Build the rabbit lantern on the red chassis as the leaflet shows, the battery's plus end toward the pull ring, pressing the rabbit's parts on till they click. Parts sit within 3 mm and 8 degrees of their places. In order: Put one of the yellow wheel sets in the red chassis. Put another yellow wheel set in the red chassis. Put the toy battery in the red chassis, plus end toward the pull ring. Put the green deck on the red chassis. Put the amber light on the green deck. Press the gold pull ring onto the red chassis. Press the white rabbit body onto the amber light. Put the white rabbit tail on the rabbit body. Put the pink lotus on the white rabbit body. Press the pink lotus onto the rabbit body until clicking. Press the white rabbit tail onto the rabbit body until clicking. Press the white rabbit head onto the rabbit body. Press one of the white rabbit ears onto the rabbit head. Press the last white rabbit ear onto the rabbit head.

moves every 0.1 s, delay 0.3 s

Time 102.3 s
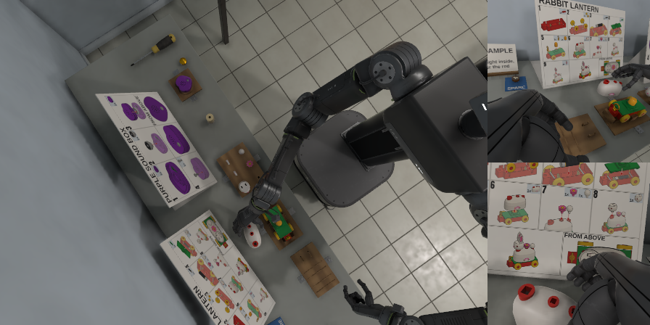C585 R510812212519582446406500467072t513498604i518581605m503582605r490582602l477582589e558770311 L592783171479565573588480544021t513484605i513437606m505464562r491466555l482467550e690729173

hold
R501502500500500500500
hold
R500499501
R500499501
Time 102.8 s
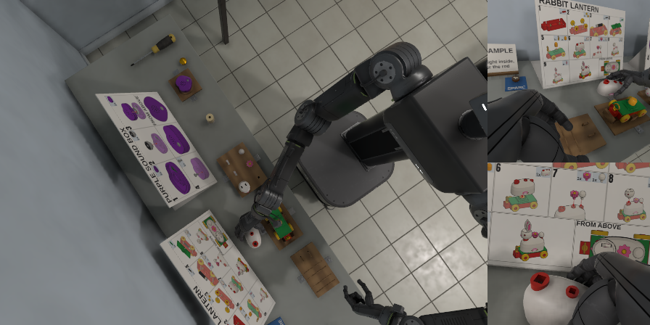C585 R512818208519582446406499467072t513498604i518581605m503582605r490582602l477582589e560770306 L592783171479565573588480544021t513484605i513437606m505464562r491466555l482467550e690729173

Rt500506500i500494500m500495500r500495500l500495502
hold
Rt500506500i500494500m500495500r500495500l500495502
Rt499506500i500494500m500495500r500495500l500495501
Rt499506500i500494500m500495500r500495500l500495500
Rt500506500i500494500m500495500r500495500
Rt500505500i500494500m500495500r500495500l500497500
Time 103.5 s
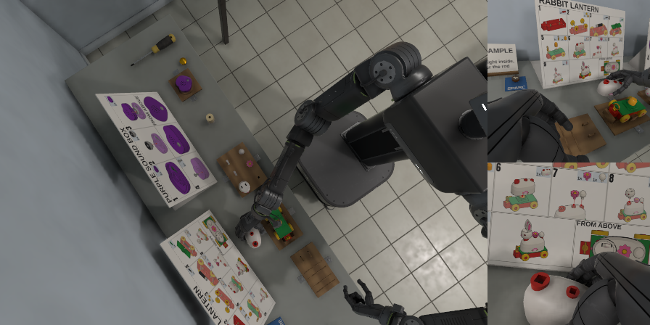C585 R512818208519582446406500467058t513504604i518574605m504576605r490576602l477574592e560770306 L592783171479565573588480544021t513484605i513437606m505464562r491466555l482467550e690729173

Rt500499500i500499500m500495500r500495500l500495500
Rt500499500m500495500r500495500
Rt500506500i500497500m500499500r500495500l500498500
Rt501519498i500491499m500497499r500498500
Rt502530494i499485498m500494498r500497500
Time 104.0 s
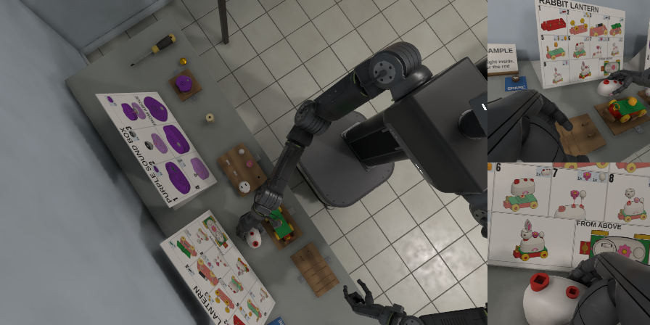C585 R512818208519582446406499467050t512507604i518570605m504570605r490569602l477566592e560770306 L592783171479565573588480544021t513484605i513437606m505464562r491466555l482467550e690729173

Rt502532493i499484498m500492499r500496499
Rt502531492i499482497m500491498l500499500
Rl500498500
Rm500490498
hold
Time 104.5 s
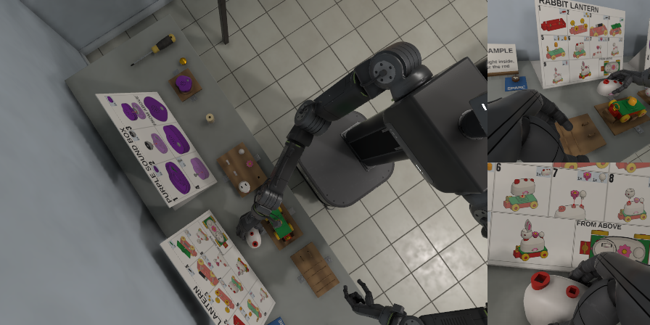C585 R512818208519582446406499467046t513511604i517569605m503570605r490569602l477566592e560770306 L592783171479565573588480544021t513484605i513437606m505464562r491466555l482467550e690729173

hold
R500490501
R501480501
R503470502
R505465504500499500500t500530492
R511459507500497500500
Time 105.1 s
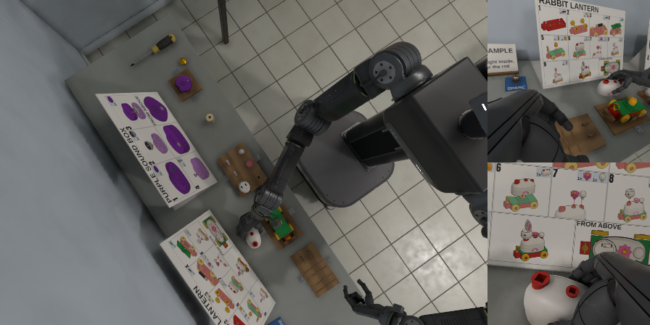C585 R512816208519582446406500467046t513511604i517569605m503569605r489568602l477565592e559770307 L592783171479565573588480544021t513484605i513437606m505464562r491466555l482467550e690729173

R518455510500495500500
R529458516500492500500
R540465522500489499500e497503531
R548478526500486499500
R550491526500485499500
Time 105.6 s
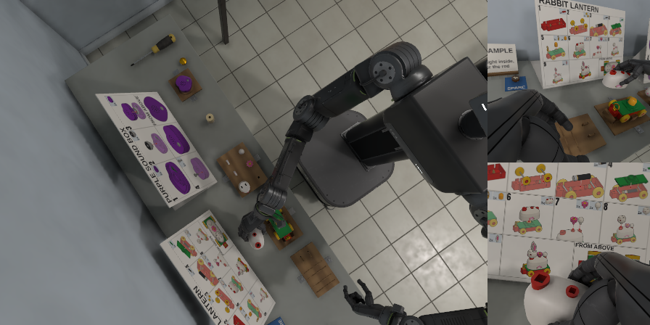C585 R516801210520582447407499464046t513511604i517569605m503569605r489568602l477565592e558771313 L592783171479565573588480544021t513484605i513437606m505464562r491466555l482467550e690729173

R540504521500488499500
R527512514500492499500
R514512508
hold
hold
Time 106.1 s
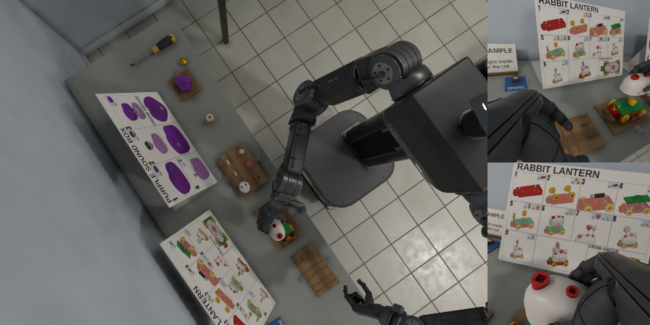C585 R533795219529582451414500449046t513511604i517569605m503569605r489568602l477565592e560773325 L592783172479565573588480544021t513484605i513437606m505464562r491466555l482467550e690729173

Rt499530492
hold
hold
R500501501499498500500
R500502501498497500500
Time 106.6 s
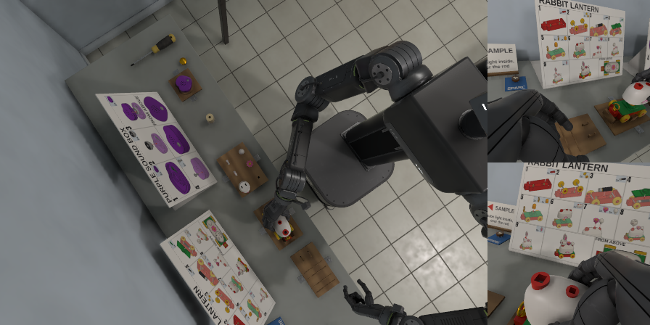C585 R535798220530582452415500447046t512511604i517569605m503569605r489569602l477565592e561773327 L592783171479565573588480544021t513484605i513437606m505464562r491466555l482467550e690729173

R500507502498497500500
R500512502
R501516502
R501517502
R501515501
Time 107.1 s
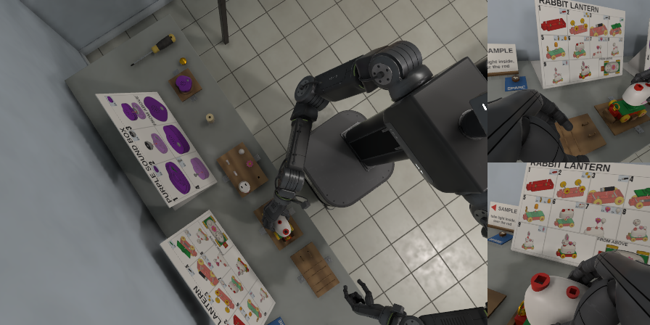C585 R535799220532581451417499445046t511510604i517569605m503569605r489569602l477565592e561773327 L592783171479565573588480544021t513484605i513437606m505464562r491466555l482467550e690729173

R500512501
R500510501t502531492i500482497l499499500
R500508501
R500505501
hold
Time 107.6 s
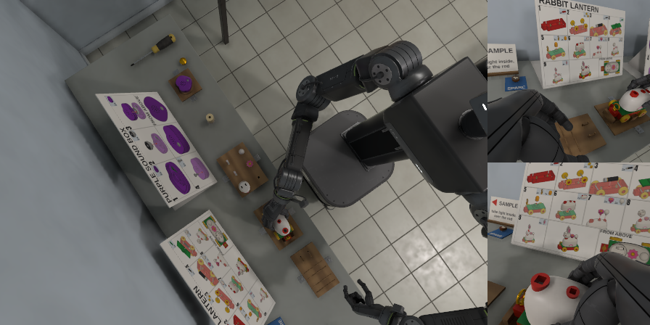C585 R535806220532581451417499444046t511510604i517569605m503569605r489569602l477565592e562774327 L592783171479565573588480544021t513484605i513437606m505464562r491466555l482467550e690729173

hold
R500501501
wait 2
R500503501t501533491i500481497l501498500
R500505501
R500508501
R500510501
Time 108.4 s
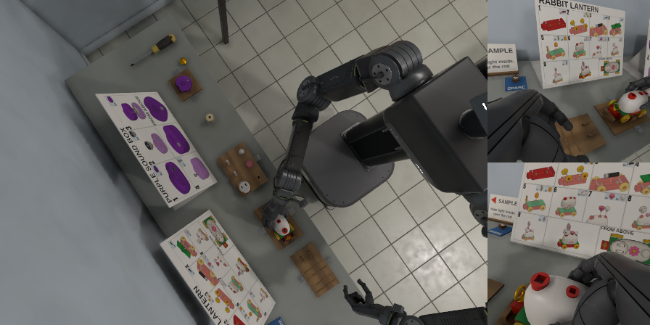C585 R535807220532581451417499444046t512510604i518569605m503569605r489569602l476564592e562774327 L592783171479565573588480544021t513484605i513437606m505464562r491466555l482467550e690729173

R500512501
R501513501501500500500
R501513501t502534491l500499500
hold
hold
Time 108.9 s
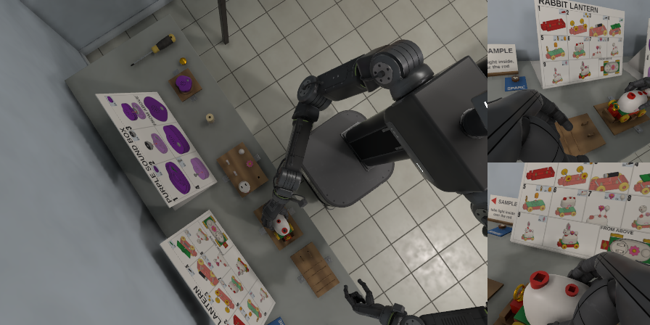C585 R535808220532581450417498444046t514510604i519569605m504569605r490568602l477564592e562774327 L593783172479565573588480544021t513484605i513437606m505464562r491466555l482467550e689729173

hold
R501506500
R502502500
R501498500
R501495501
R501495501
